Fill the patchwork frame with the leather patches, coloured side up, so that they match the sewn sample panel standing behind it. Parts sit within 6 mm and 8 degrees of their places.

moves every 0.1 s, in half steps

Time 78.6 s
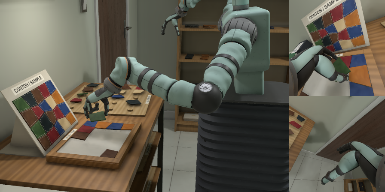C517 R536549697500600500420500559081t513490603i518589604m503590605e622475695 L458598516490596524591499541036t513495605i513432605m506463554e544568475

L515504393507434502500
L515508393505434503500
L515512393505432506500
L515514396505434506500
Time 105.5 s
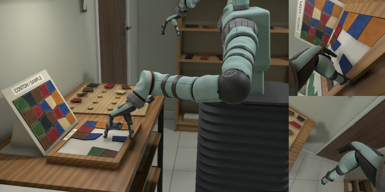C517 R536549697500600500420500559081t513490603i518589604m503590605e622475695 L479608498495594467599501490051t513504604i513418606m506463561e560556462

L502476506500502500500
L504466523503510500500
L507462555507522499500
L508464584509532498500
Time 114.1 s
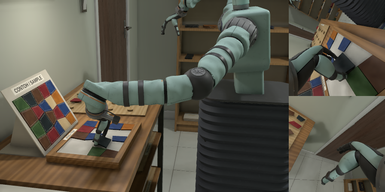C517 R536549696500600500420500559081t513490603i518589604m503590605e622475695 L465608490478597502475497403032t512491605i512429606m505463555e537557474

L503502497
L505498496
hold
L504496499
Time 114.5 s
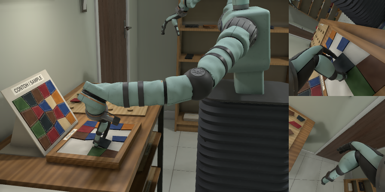C517 R536549696500600500420500559081t513490603i518589604m503590605e622475695 L465609490478598502475496403032t512491605i512429606m505463555e538558474

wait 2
Lt500495500i501505500
Lt500498500i500502500
Lt500501500i500499500
Lt500501500i500499500
Lt500502500i500498500
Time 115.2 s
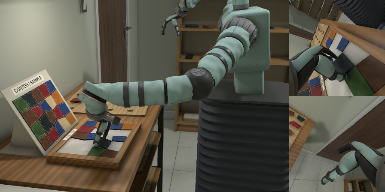C517 R536549696500600500420500559081t513490603i518589604m503590605e622475695 L466609490478598502475496403034t512492605i512427606m505463555e538558473

Lt500503500i500498500
Lt500503500i500497500
Lt500504500m500500502
L503494500i500499500m500500504
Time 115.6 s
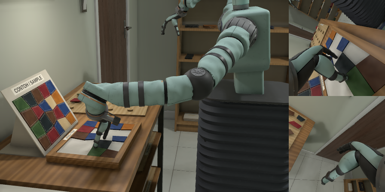C517 R536549696500600500420500559081t513490603i518589604m503590605e622475695 L466609490478598502475496403038t512495605i512424606m505463555e538558473

L503482503t500503500m500500505
L502468512502498499500m500500505
L498460541502488496500m500500504
L496456574499480493500
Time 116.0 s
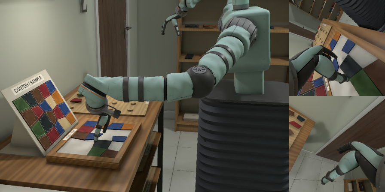C517 R536549696500600500420500559081t513490603i518589604m503590605e622475695 L465603494479598502478497402041t512498605i512424606m505463561e538556472

L495462600499476493500
L493472616501472492500m500500501
L492478621502468490500
L493482623504468489500
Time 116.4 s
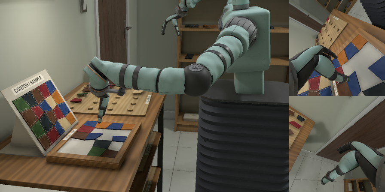C517 R536549697500600500420500559081t513490603i518589604m503590605e622475695 L464597518486599497499497400041t512498605i512424606m505464562e535555474

L493486623505468491500
L492488621504468492500
L492488621505470491500
L494490620506470492500
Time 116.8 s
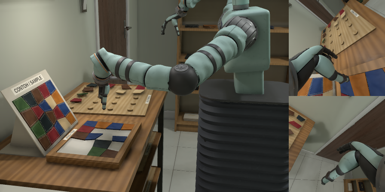C517 R536549697500600500420500559081t513490603i518589604m503590605e622475695 L462595545495600497523498403041t512498605i512424606m505464562e527557483

L494494602505474493500
L496494579505480496500
L497496552503486497500
L500496531502492499500
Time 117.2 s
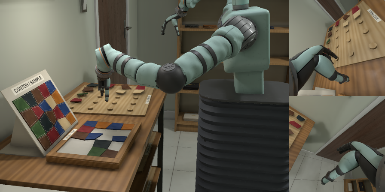C517 R536549697500600500420500559081t513490603i518589604m503590605e622475695 L460595563500600499538499408041t512498605i512424606m505464562e520558491

L502496514503496500500
hold
hold
hold
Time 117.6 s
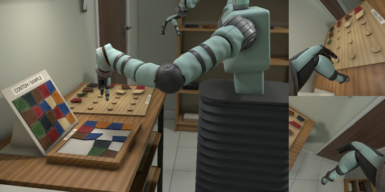C517 R536549697500600500420500559081t513490603i518589604m503590605e622475695 L460595565500600500540500408041t512498605i512424606m505464562e520559492

hold
L500498497
hold
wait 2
B502497500
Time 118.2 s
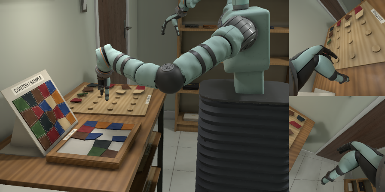C517 R536549697500600500420500559081t513490603i518589604m503590605e622475695 L460595564500600500540500408041t512498605i512424606m505464562e520559492

B507487501
B514474501
B520463502
L500498516497500500500 B524455502
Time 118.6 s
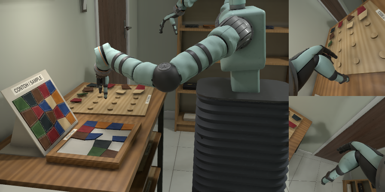C517 R532548706500600501419499559081t513490603i518589604m503590605e618475707 L457595574500600501540501408041t512498605i512424606m505464562e517559504

B526451502
B526453502
B523458502
B517468502
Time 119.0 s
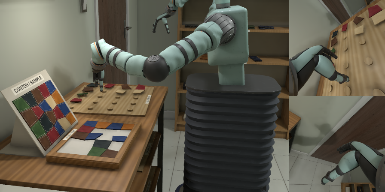C517 R524550731500600499419500559081t513490603i518589604m503590605e611475729 L450595598500600499541499409041t512498605i512424606m505464562e511559525

L504496489 B511480502
B504492501
hold
hold
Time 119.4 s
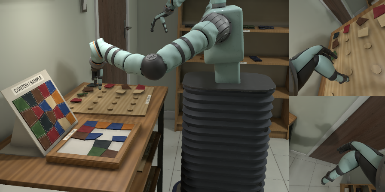C517 R522549735500600500419500558081t513490603i518589604m503590605e609475734 L449595602500600500541500409041t512498605i512424606m505464562e510559530

hold
hold
hold
hold
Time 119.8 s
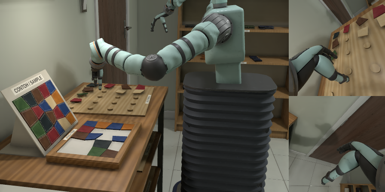C517 R522549735500600500419500558081t513490603i518589604m503590605e609475735 L448595602500600500541500409041t512498605i512424606m505464562e509559531

L503496497
hold
hold
L498498504500492500500i500499500
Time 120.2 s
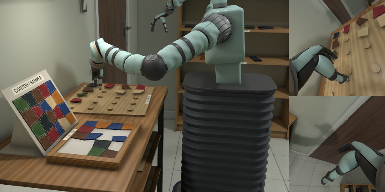C517 R522549735500600500419500558081t513490603i518589604m503590605e609475735 L449595602500600500541500409041t512498605i512424606m505464562e509559530

L492500512500480500500
L484500518500464500500
L480500522503452500500
L476504528503442500500
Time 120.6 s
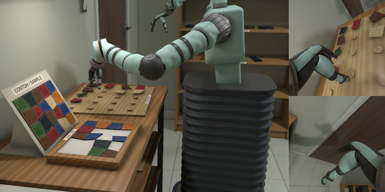C517 R522549735500600500419500558081t513490603i518589604m503590605e609475735 L445596605501600501563500422042t512498605i512423606m505464562e508559533

L472504532501434502500
L471506534501432502500
L471506534501432502500
L470506533501432502500
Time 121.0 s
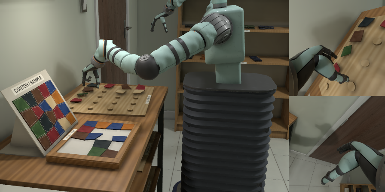C517 R522549735500600500419500558081t513490603i518589604m503590605e609475735 L438598613500600502593501463042t512498605i512423606m505464562e504561543

L470508533501432502500
L472512532501432502500
L473514530500434503500
L476514528500442503500
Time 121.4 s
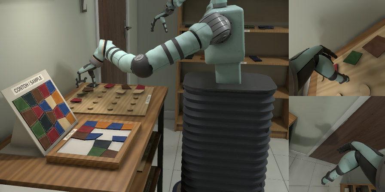C517 R522549735500600500419500558081t513490603i518589604m503590605e609475734 L431601620498600503599501514042t512498605i512423606m505464562e500564562

L482514523500452503500
L489514515500466503500
L494512508498480501500
L497508503500490500500
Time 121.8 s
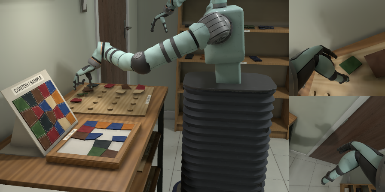C517 R522549735500600500419500558081t513490603i518589604m503590605e609475734 L428604624497600502591502541042t512498605i512423606m505464562e499563575

L500504500
hold
hold
hold
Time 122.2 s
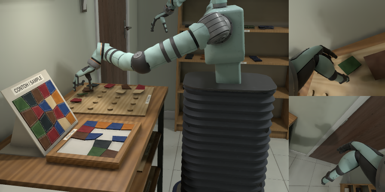C517 R522549735500600500419500558081t513490603i518589604m503590605e609475734 L427605624497600502591502542042t512498605i512423606m505464562e499563576

L499512508500498500500t500497500i500503500
L496524517
L497524515i500503500
L499518508500498500500t500497500i500503500
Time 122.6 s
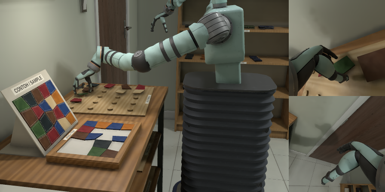C517 R522549735500600500419500558081t513490603i518589604m503590605e609475734 L426610628497600502590502543038t512495605i513426606m505464562e500563580

L500510503i500503500
L502504499i500503500
Lt501498500i500503500
Lt501497500i500504500
hold
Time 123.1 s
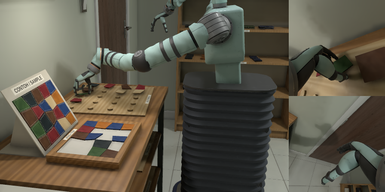C517 R522549735500600500419500558081t513490603i518589604m503590605e609475734 L426612628497600502590502544032t513492605i513431606m505464562e500563582

Lt500497500i500504500
Lt500497500i500505500
Lt500496500i500505500
Lt500496500i500506500
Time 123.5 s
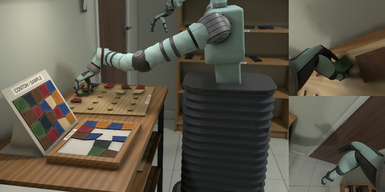C517 R522549735500600500419500558081t513490603i518589604m503590605e609475734 L426612628497600502590502544027t513489605i513435606m505464562e500563582

Lt500499500i500502500
Lt500495499i501506499m500500499
Lt500493499i501507498m500500497
Lt500492499i501508499
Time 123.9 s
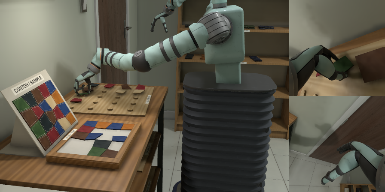C517 R522549735500600500419500558081t513490603i518589604m503590605e609475734 L426612628497600502590502544026t513489604i513437605m505463561e500563582

Lt500492499m500500497
Lm500500497
hold
L502494499m500500497
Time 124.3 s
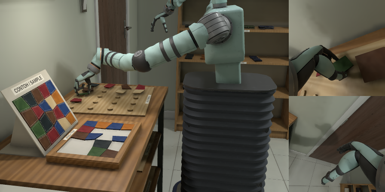C517 R522549735500600500419500558081t513490603i518589604m503590605e609475734 L426612628497600502590502544025t513488604i513437606m505463557e500563582

L503482497
L506468492501500502500
L523458468508502504500m500499498
L541454440514502504500
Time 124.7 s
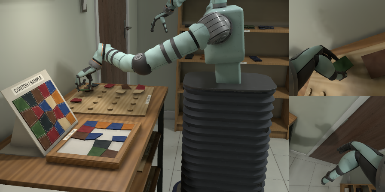C517 R522549736500600500419500558081t513490603i518589604m503590605e609475734 L429605624495600506590502543026t513488604i513437606m505463555e500565575

L557468416518500506500
L567488405522500508500e546540371
L562504415519500507500e550530382
L550516429517500504500
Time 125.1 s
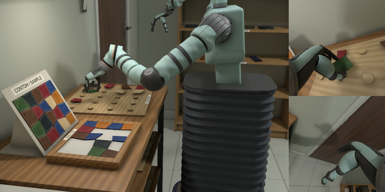C517 R522549735500600500419500558081t513490603i518589604m503590605e609475735 L442603606489597521590501543026t513488604i513437606m505462554e509574549

L535524452511502501500
L521522472506502501500
L510516487
L503510495
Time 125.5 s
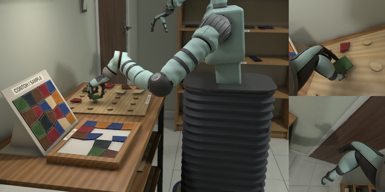C517 R522549735500600500419500558081t513490603i518589604m503590605e609475735 L446608601488596525591500542026t513488604i513437606m505462554e516576539

Lt501493500
hold
hold
L502504499
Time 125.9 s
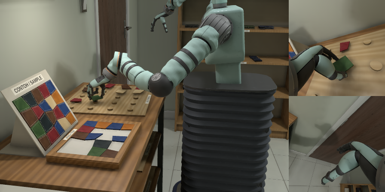C517 R522549735500600500419500558081t513490603i518589604m503590605e609475735 L446608601489596525591500542026t513488605i513437606m505462554e516577539

L500510500
L499510498500500503500
L499508498
L500506500
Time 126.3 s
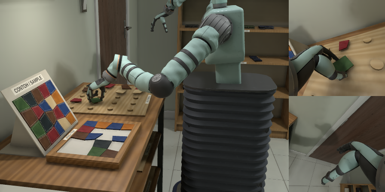C517 R522549735500600500419500558081t513490603i518589604m503590605e609475734 L445611601488596524591501542026t513488605i513437606m505462554e517577539

L500504500
hold
hold
hold
Lt501496500i500504500
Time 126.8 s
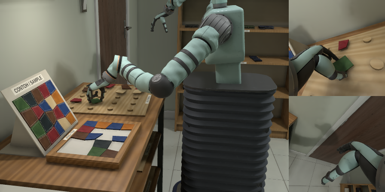C517 R522549735500600500419500558081t513490603i518589604m503590605e609475734 L445612601488596525591501542026t513488605i513437606m505462554e517578539

Lt499500500i500501500
Lt500501500i500499500
Lt500502500i500498500
Lt500502500i500498500
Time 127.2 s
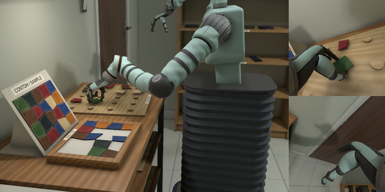C517 R522549735500600500419500558081t513490603i518589604m503590605e609475735 L445612601488596525591501542029t513490605i513435606m505462554e517578539

Lt500503500i500497500
Lt500508500i500491500m500501503
Lt500512500i500486500m500500505
Lt500513499i500485499m500500505
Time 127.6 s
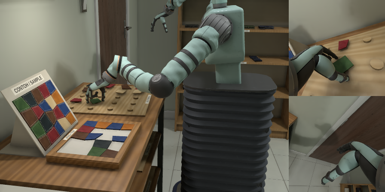C517 R522549735500600500419500558081t513490603i518589604m503590605e609475735 L445612601488596525591501542043t513499605i513424606m505463558e517578539

Lt500508499i500490499m500500505
hold
Lt500501500m500501503
L502492499
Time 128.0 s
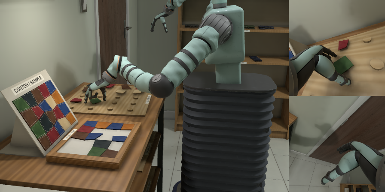C517 R522549735500600500419500558081t513490603i518589604m503590605e609475734 L445612601488596525591501542052t513505604i513417605m505464562e517578539

L502480499500502500500m500500501
L500478497500516500500
L497482497500534500500
L496488495500548500500
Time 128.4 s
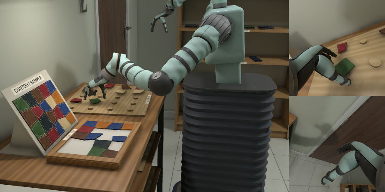C517 R522549735500600500419500558081t513490603i518589604m503590605e609475734 L445608601492596526597501525052t513505604i513417605m505463562e516575536

L496490495502558499500
L495490497502562499500
L492490496500562500500
L493490495500562500500
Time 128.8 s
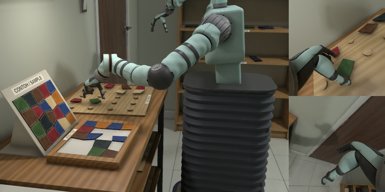C517 R522549735500600500419500558081t513490603i518589604m503590605e609475735 L444607600506596526598500478052t513505604i513417605m505463562e515567529

L495490497502562499500
L493490498502562499500
L493490498501562502500
L494492499501558502500
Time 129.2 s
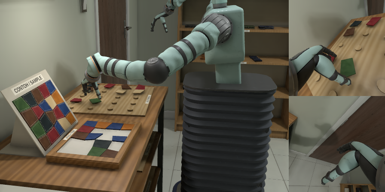C517 R522549735500600500419500558081t513490603i518589604m503590605e609475735 L442606599517596521577500436052t513505604i513417605m505463563e511561530

L496494498500548500500
L500494500500536500500
L500494500500526500500
L502496499500516500500
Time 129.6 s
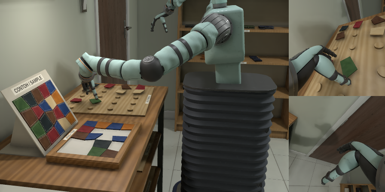C517 R522549735500600500419500558081t513490603i518589604m503590605e609475734 L441605599522596516558500419052t513505604i513417605m505463563e507561535

L502498499500508500500
hold
hold
L507512505497500500500t500497500i500503500
